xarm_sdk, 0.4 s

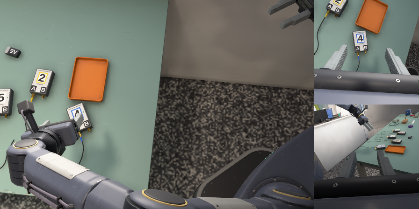R 435 -111 290, 12 99 -7, 99 -13 -10, 40. L 531 471 193, 49 -34 -80, -39 -91 15, 75. Camera 198 406 975, 29 -19 -94, -55 -83 0
right.set_servo_cartesian([434.8, -111.4, 290.2, -122.8, -83.1, 25.8])
right.set_gripper_position(313)
left.set_servo_cartesian([530.6, 470.7, 192.6, 169.2, -35.4, -16.7])
left.set_gripper_position(582)

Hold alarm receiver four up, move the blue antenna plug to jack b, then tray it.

right.set_servo_cartesian([434.7, -111.3, 290.2, -122.4, -83.2, 25.3])
left.set_servo_cartesian([507.5, 493.2, 154.4, 177.4, -28.4, -33.2])
left.set_gripper_position(660)
